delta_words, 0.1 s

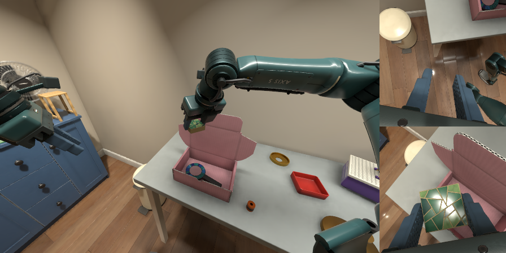R 17 215 371, -22 86 45, 90 0 43, 53. L -298 213 254, 30 91 30, 70 0 -71, 30. Base. Head -14 31. Camera 479, 0 52 86, 100 0 0

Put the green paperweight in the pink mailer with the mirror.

R left 19 down 50 near 2 tipnear 1 cw 5 close 10 L right 0 tipaway 0 B500500500
